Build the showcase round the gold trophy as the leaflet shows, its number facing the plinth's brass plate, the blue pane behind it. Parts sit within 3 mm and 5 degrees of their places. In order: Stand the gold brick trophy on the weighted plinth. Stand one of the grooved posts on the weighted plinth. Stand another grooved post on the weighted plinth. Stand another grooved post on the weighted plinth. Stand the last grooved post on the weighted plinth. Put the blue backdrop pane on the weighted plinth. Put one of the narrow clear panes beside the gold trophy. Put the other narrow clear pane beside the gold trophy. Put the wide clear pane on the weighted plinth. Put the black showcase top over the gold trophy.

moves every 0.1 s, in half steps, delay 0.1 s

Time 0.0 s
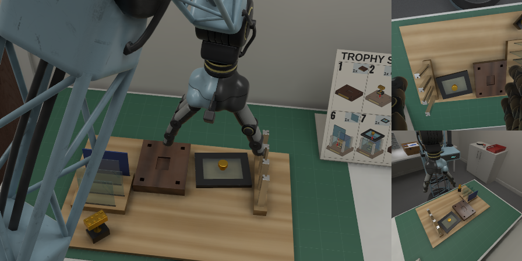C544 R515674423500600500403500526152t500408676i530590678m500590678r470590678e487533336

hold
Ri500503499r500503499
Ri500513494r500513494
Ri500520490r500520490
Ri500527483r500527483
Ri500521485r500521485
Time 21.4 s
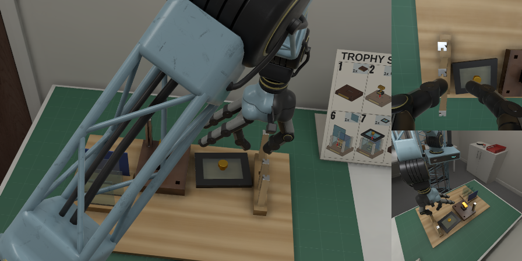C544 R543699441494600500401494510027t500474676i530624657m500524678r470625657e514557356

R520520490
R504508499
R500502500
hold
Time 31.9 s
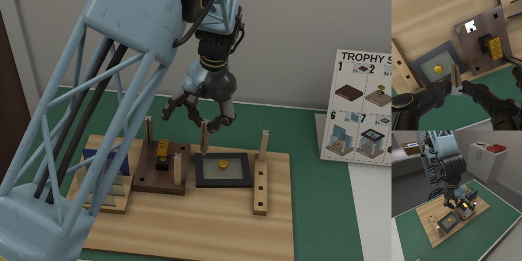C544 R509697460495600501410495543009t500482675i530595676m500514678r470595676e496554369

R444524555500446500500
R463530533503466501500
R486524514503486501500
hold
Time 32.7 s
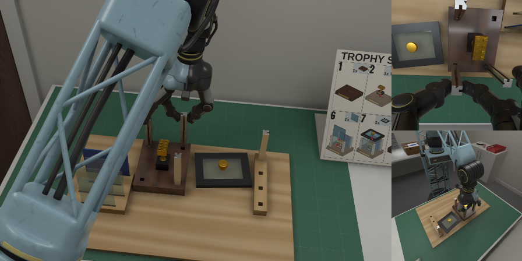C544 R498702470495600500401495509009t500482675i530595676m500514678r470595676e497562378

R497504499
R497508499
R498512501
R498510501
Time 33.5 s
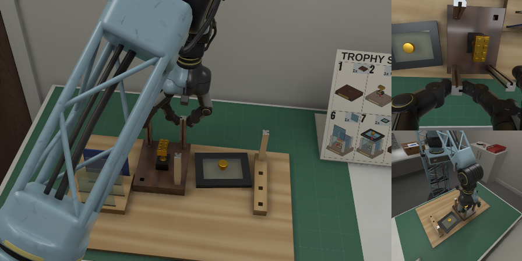C544 R498706470495600500401495509009t500482675i530595676m500514678r470595676e497564380

R500512500
R502510499
R502508499
hold
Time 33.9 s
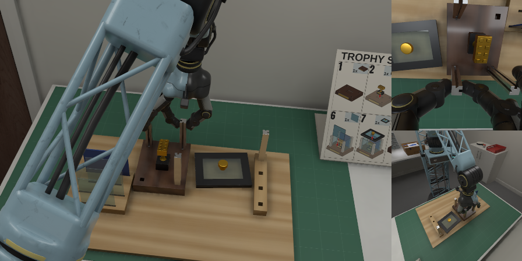C544 R498708470495600500401495509009t500482675i530595676m500514678r470595676e498565381

hold
Rt500514494m500477489
R500500500t500499500m500499500
Rm500501500
R500500500
R500498500t500500499
R500490500t500499500m500500499
R500470500t500495500i500502499m500504500r500502499
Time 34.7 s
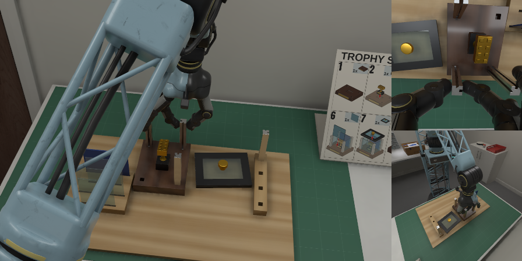C544 R498708470495600500401495509014t500480675i530595676m500517678r470595676e498565381

R504450499500502500500t500492500i500516492m500508499r500515492
R518442496500516500500i500520488m500507500r500517491
R538452494500534500500t500497500i500520487m500504500r500516490
R569470491500560500500t500500501i500514489r500514490
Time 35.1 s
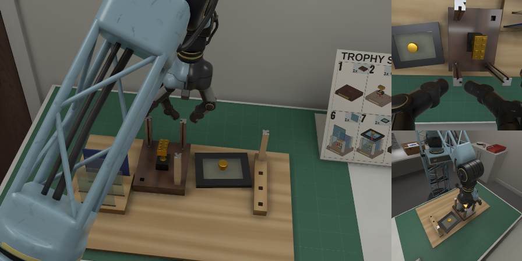C544 R499700470495600500401495513026t500474675i530608670m500523677r470607670e496561377

R593488486500580500500i500510492r500512490
R607498483500590500500i500505496r500509493
R609500483500594500500r500505496
R609500483500594500500i500503497
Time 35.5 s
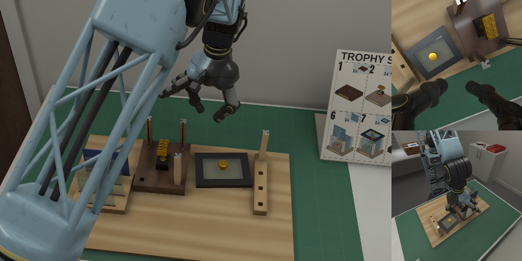C544 R516696468496600503420495560027t500474676i530622660m500524678r470622659e497559375

R608500485500594500500
R606506486500590500500
R597516485499584498500
R574528487499564498500r500500499
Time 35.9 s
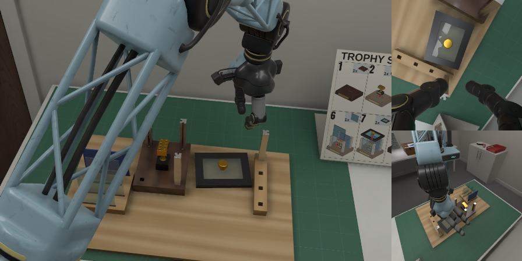C544 R539696465497600505476495597027t500474676i530624657m500524678r470624657e499561376

R547536493499542498500
R523530498501520497500r500502498
R506514500r500503497
R501502497r500503497
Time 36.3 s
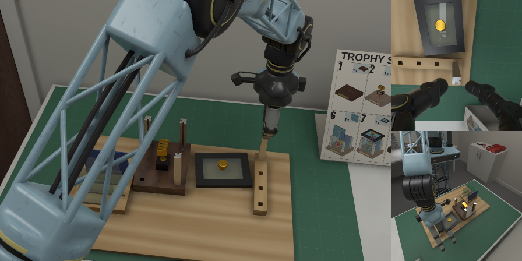C544 R550703464499600505510495599027t500474676i530624657m500524678r470621661e501566380

R499500498500500500500r500505496
Rr500503497
Rr500505496
R500500500r500504496
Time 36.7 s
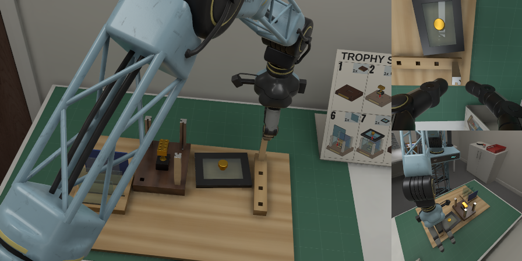C544 R550703463500600505511495599027t500474676i530624657m500524678r470621660e501566380

R500508500
R500518500t500502500m500499501r500503497
R498528501t500506500m500496501
R500532500m500495500
R500526500t500505500m500494500
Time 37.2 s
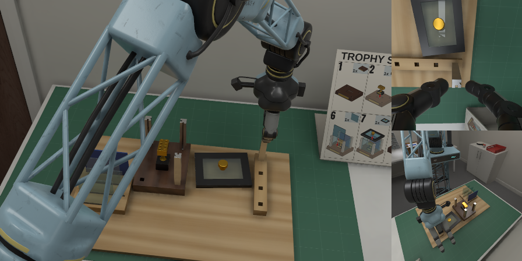C544 R550706463500600505511495599024t500476676i530625657m500523678r470621660e502568381

R500516500t500505500m500494500
Rt500505500m500494500
Rt500502500m500494500
Rt500510496i500497503m500483493r500502498
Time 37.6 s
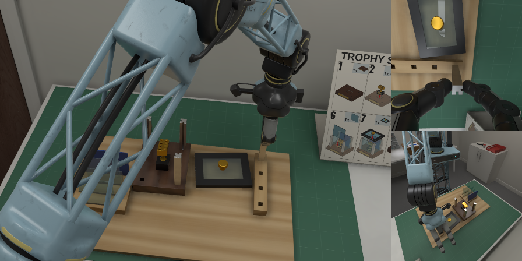C544 R550710463500600505511495599013t500481676i530625657m500518679r470621660e502570382

Rt500521490i500493506m500468483r500498501
Rt500530484i500493506m500457473r500495504
Ri500492506m500458474r500493505
R500496500t500529485i500492506m500457474r500495504
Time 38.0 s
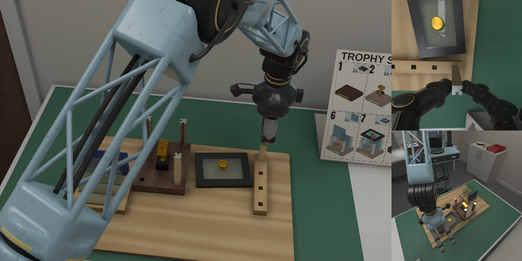C544 R550710464500600505511495599009t500483675i530619662m500515678r470616665e502570382

R500486500i500492506m500457473r500497502
R499470498i500492505
R490444495i500492505r500499500
R474422493i500492505
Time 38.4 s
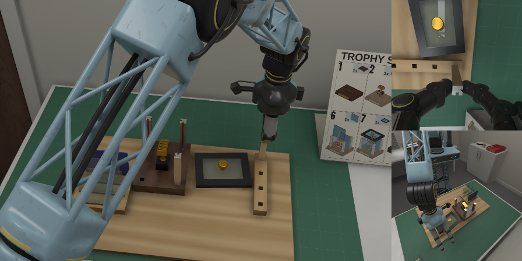C544 R550707463500600505510495599009t500483675i530610669m500515678r470607671e502568381

R443406485i500492504
R412402477
R391402472
R382408469498498501500i500495502
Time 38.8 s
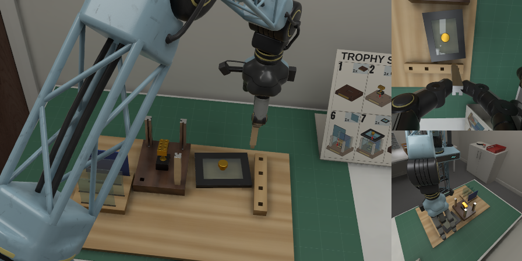C544 R540690460500600506511494599009t500483675i530599674m500515678r470602674e492555373

R377430467
R377452467
R375478468499498503500
R375496470
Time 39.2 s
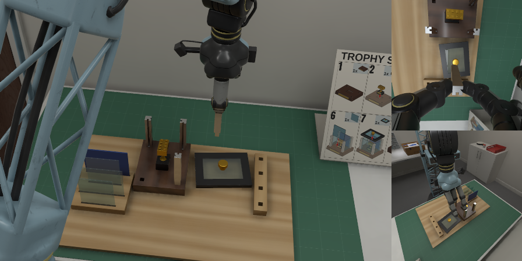C544 R515675453501600506510494599009t500483675i530595676m500515678r470602674e477541362

R377520467
R379540468
R384562469
R396574473
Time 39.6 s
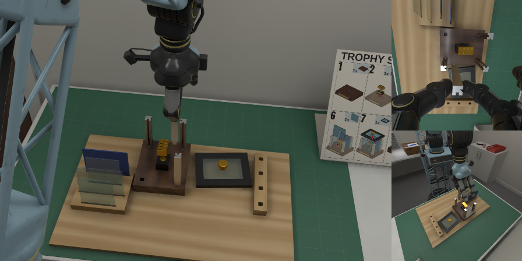C544 R490678446500600506509494599009t500483675i530595676m500515678r470602674e466535356

R424580479
R455580487
R483572494
R496556500
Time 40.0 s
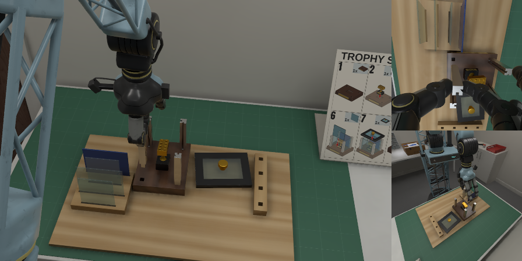C544 R474694441500600505509495599009t500483675i530595676m500515678r470602674e462538363

R500532500
R501514497500498500500
hold
R500500500
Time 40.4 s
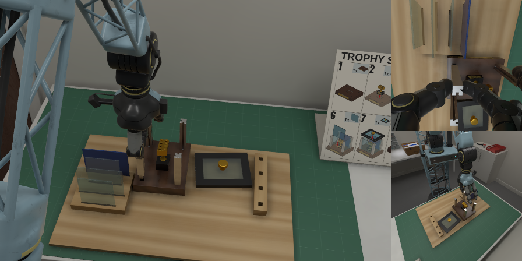C544 R473702441499600505508495600009t500483675i530595676m500515678r470602674e463541368

hold
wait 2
R501502502
R501508502
R501512502
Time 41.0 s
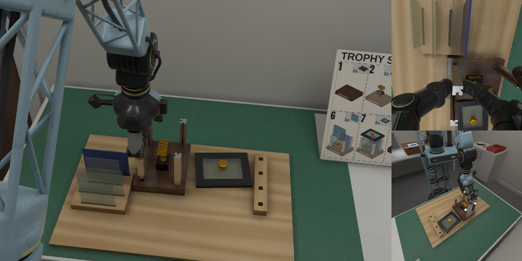C544 R473702441500600505508495600009t500483675i530595676m500515678r470602674e463541368

R500512500
R500510500
R499512498
R500512500
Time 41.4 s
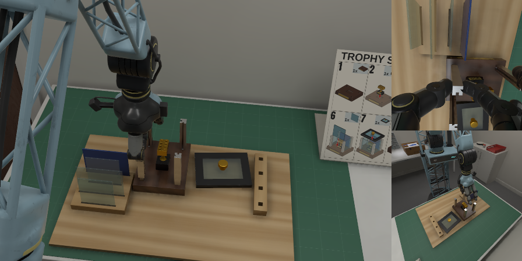C544 R473705442500600505508495600009t500483675i530595676m500515678r470602674e463543370

R500512500
R500510500
R500510500
R500508500
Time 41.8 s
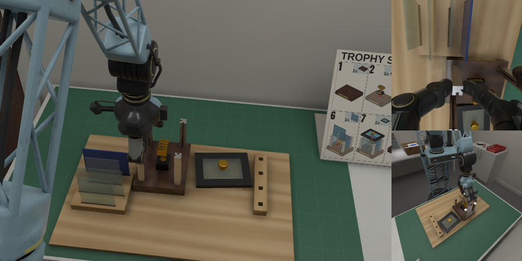C544 R473707442499600505508495600009t500483675i530595676m500515678r470602674e464544372

hold
R500500500
hold
R500500500
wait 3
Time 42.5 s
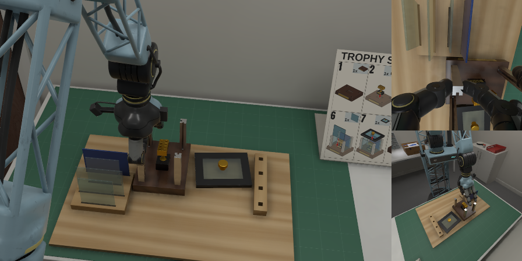C544 R473708442499600505508495600009t500483675i530595676m500515678r470602674e464544372

Rt500520491m500468483r500504497
R500498500t500506498m500490496r500502499
Rt500499500m500500501r500501500
Rm500500499
R500496500t500499500m500500499
R500490500m500500499
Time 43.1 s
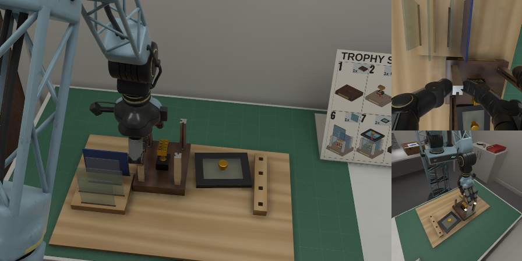C544 R473708442499600505508495600013t500481676i530595676m500518679r470602674e464544372

R499472498t500497500i500505497m500503500r500504497
R496454500t500500501i500530481m500499500r500522483
R478454504502500499500t500501500m500498499r500522483
R455470511504502499500t500505499i500518488m500492498r500515489
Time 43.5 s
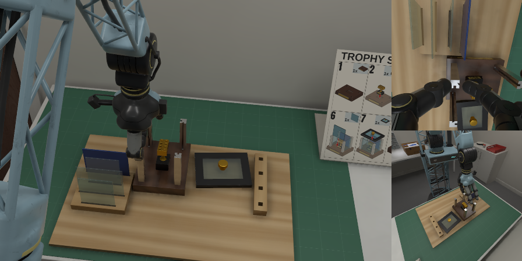C544 R473701442500600505508495600015t500480676i530613666m500519678r470614666e463541368

R424500520504502500500t500501500i500506495m500499500r500507495
R405522525506502500500
R412534522506500500500t500499500m500502501
R435534516506500498500
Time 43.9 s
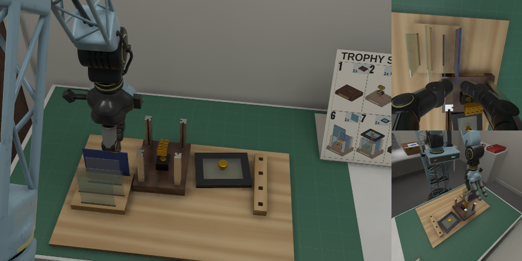C544 R457702446500600509509491599011t500482676i530624658m500516678r470623658e455540368

R469524507r500502498
R491512504
R500504500
Rr500503497
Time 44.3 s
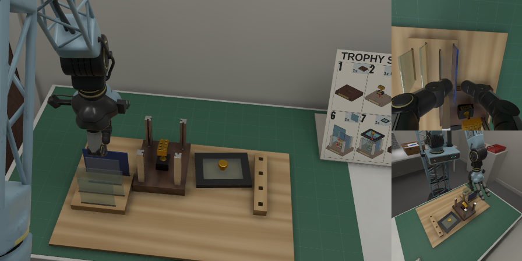C544 R451706447501599511509489599012t500481676i530624657m500516678r470623659e450543373

hold
hold
R501508504
R500516506500502500500
R500528506
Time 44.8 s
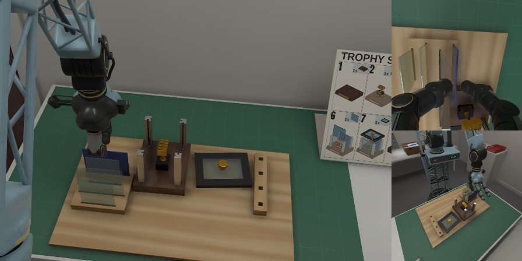C544 R451707447501599511509489599012t500481676i530624657m500516678r470623659e450543373

R499530503t500501500m500498500r500502498
R499524498t500505500m500495500
R499512496m500495500
R500502496t500505500m500494500
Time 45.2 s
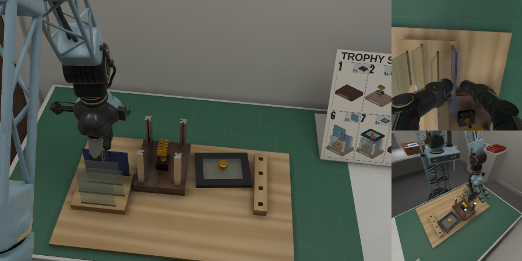C544 R451712448501599511510489599009t500482676i530624657m500515678r470622660e450546377

R500500496t500505500m500494500
Rt500505500
Rt500505498m500491496
Rt500515492i500497503m500475486r500499500
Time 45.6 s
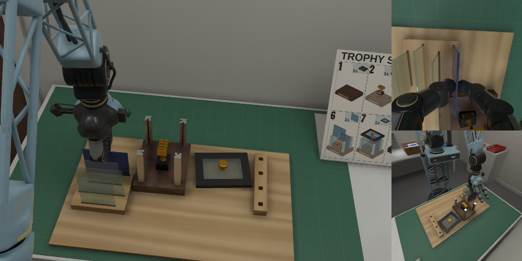C544 R451713447501599511510489599000t500487676i530624657m500510679r470621660e450546377

Rt500524486i500493506m500461474r500496503
Rt500527484i500491508m500458471r500493505
Ri500492506r500495504
R500496500i500491506r500497502
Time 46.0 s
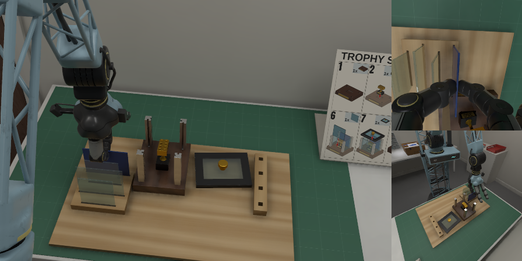C544 R451713447501599511510489599000t500489675i530619662m500508678r470613667e450546377

R500486500i500494504m500458472r500499501
R500470500
R506444500500494500500i500502498r500497502
R513424501500486500500r500498501
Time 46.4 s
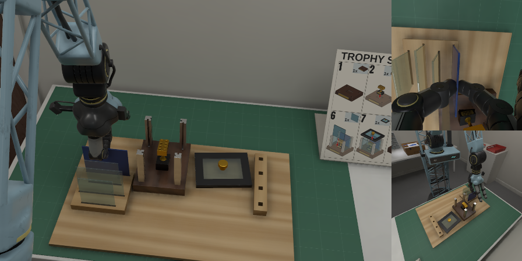C544 R451710447501599511510489599000t500489675i530605672m500508678r470610669e450545375

R533418503500470500500
R549422505498456501500i500505497r500498501
R560428507498446501500r500496502
R563434508499442503500
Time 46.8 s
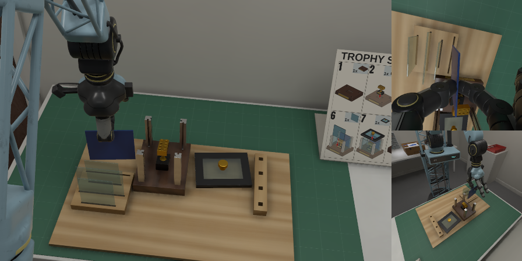C544 R456694448499599511490489599000t500489675i530603674m500508678r470607671e456538364

R563438508501440502500r500496502
R565442508500436500500r500496502
R569452508498432501500
R574460511498430501500r500496502
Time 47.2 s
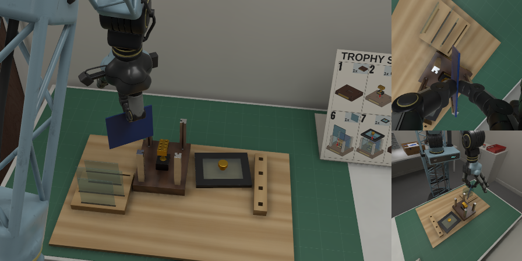C544 R469681450494599510450488586000t500489675i530607671m500508678r470602673e468536356

R580476513500426500500
R581488510500424500500
R579500511500424500500r500497501
R574512511500430500500
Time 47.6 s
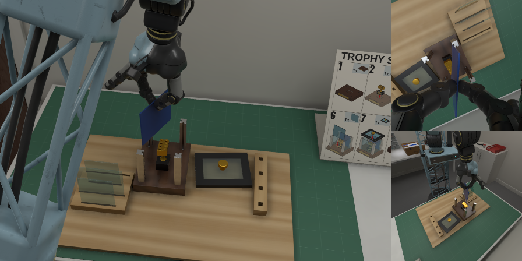C544 R484675452490599505413489549000t500489675i530608671m500508678r470598675e481539355

R561522509500442500500
R536524504500464500500r500498500
R514520503500484500500
R503510501
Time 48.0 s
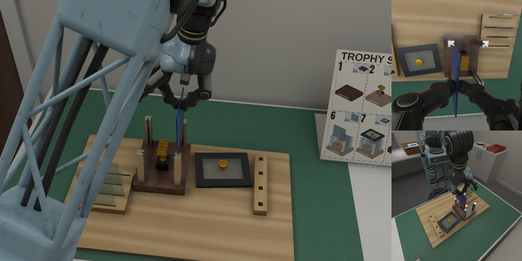C544 R497679454488599501401488510000t500489675i530608671m500508678r470595676e493545358

hold
hold
hold
hold
R498504501
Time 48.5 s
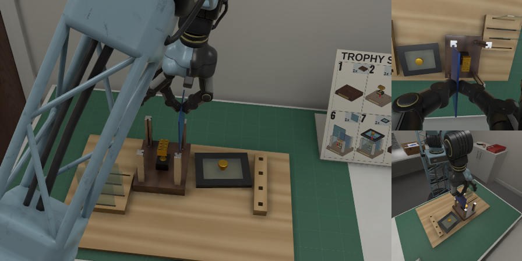C544 R497680454488599501401488508000t500489675i530608671m500508678r470594676e494546359

R497508503
R497512503
R498512501
R499512498
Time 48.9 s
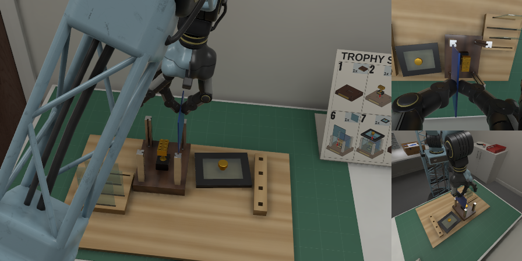C544 R497681455488599500401488508000t500489675i530608671m500508678r470594676e494547360

R500510500
R500508500
R500506500
hold
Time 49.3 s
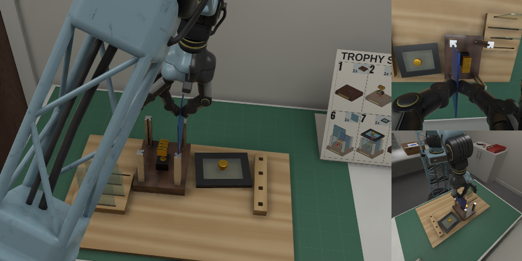C544 R497684455488599501401488508000t500489675i530608671m500508678r470594676e494547361

hold
R500500500
hold
R500502500
R500508500
R500518500
